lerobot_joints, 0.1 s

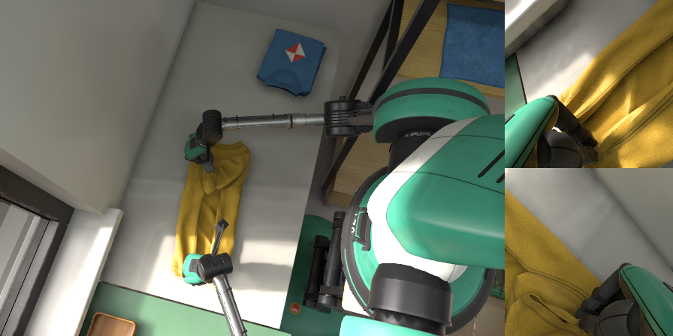R joints 21 20 -24 81 24 -76 6, 478 -191 34, -33 -8 -94, 91 22 -34, 0, tips 13 44 124, 22 49 125, 2 51 126, -13 47 121, -28 49 110. L joints 30 36 -63 100 27 -74 60, 390 108 28, -32 -1 -95, -95 -5 32, 0, tips 11 -42 125, 17 -54 126, 4 -55 126, -13 -47 122, -28 -49 109. Torso joints 446. Base. Camera 247 195 1199, 8 -32 -94, -97 -24 0
{"right_j1.pos": 20.9, "right_j2.pos": 19.5, "right_j3.pos": -23.8, "right_j4.pos": 80.9, "right_j5.pos": 24.0, "right_j6.pos": -76.4, "right_j7.pos": 5.5, "right_grip.pos": 0, "right_thumb_x.pos": 13.5, "right_thumb_y.pos": 43.6, "right_thumb_z.pos": 123.8, "right_index_x.pos": 21.8, "right_index_y.pos": 49.0, "right_index_z.pos": 125.3, "right_middle_x.pos": 2.2, "right_middle_y.pos": 51.3, "right_middle_z.pos": 126.4, "right_ring_x.pos": -12.6, "right_ring_y.pos": 46.8, "right_ring_z.pos": 121.5, "right_little_x.pos": -28.0, "right_little_y.pos": 48.8, "right_little_z.pos": 109.5, "left_j1.pos": 30.3, "left_j2.pos": 36.3, "left_j3.pos": -63.2, "left_j4.pos": 100.0, "left_j5.pos": 26.8, "left_j6.pos": -74.4, "left_j7.pos": 60.5, "left_grip.pos": 0, "left_thumb_x.pos": 10.8, "left_thumb_y.pos": -42.3, "left_thumb_z.pos": 124.8, "left_index_x.pos": 17.0, "left_index_y.pos": -53.6, "left_index_z.pos": 126.3, "left_middle_x.pos": 4.1, "left_middle_y.pos": -55.2, "left_middle_z.pos": 125.8, "left_ring_x.pos": -12.6, "left_ring_y.pos": -46.8, "left_ring_z.pos": 121.5, "left_little_x.pos": -28.0, "left_little_y.pos": -49.2, "left_little_z.pos": 109.2, "t1.pos": 446.5, "forward.pos": 0.0, "left.pos": 0.0, "turn_left.pos": 0.0}

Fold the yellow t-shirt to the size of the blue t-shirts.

{"right_j1.pos": 20.6, "right_j2.pos": 19.7, "right_j3.pos": -23.7, "right_j4.pos": 81.2, "right_j5.pos": 23.9, "right_j6.pos": -75.9, "right_j7.pos": 5.6, "right_grip.pos": 0, "right_thumb_x.pos": 22.3, "right_thumb_y.pos": 86.0, "right_thumb_z.pos": 95.5, "right_index_x.pos": 17.9, "right_index_y.pos": 22.8, "right_index_z.pos": 110.8, "right_middle_x.pos": 5.2, "right_middle_y.pos": 36.3, "right_middle_z.pos": 117.7, "right_ring_x.pos": -12.6, "right_ring_y.pos": 47.5, "right_ring_z.pos": 121.4, "right_little_x.pos": -27.9, "right_little_y.pos": 48.8, "right_little_z.pos": 109.5, "left_j1.pos": 30.0, "left_j2.pos": 36.7, "left_j3.pos": -63.3, "left_j4.pos": 100.4, "left_j5.pos": 26.5, "left_j6.pos": -73.5, "left_j7.pos": 60.3, "left_grip.pos": 0, "left_thumb_x.pos": 17.8, "left_thumb_y.pos": -70.3, "left_thumb_z.pos": 112.9, "left_index_x.pos": 19.7, "left_index_y.pos": -35.1, "left_index_z.pos": 118.8, "left_middle_x.pos": 4.8, "left_middle_y.pos": -46.5, "left_middle_z.pos": 122.3, "left_ring_x.pos": -12.6, "left_ring_y.pos": -46.7, "left_ring_z.pos": 121.5, "left_little_x.pos": -27.9, "left_little_y.pos": -49.4, "left_little_z.pos": 109.1, "t1.pos": 446.5, "forward.pos": -0.1, "left.pos": 0.0, "turn_left.pos": 0.0}
